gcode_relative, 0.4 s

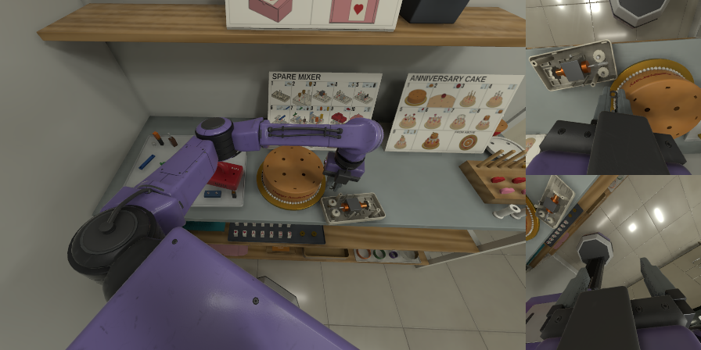R 341 -320 375, 0 0 -100, 0 -100 0, 94. L 492 12 117, 0 1 -100, -26 96 1, 14. Base. Head 31 55. Camera 112 36 624, 49 30 -82, 52 -86 0

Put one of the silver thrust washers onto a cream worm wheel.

T2 G91 G1 X-1.7 Y-13.5 Z-24.7 A-0.2 B-0.1 C-0.3 S0.0
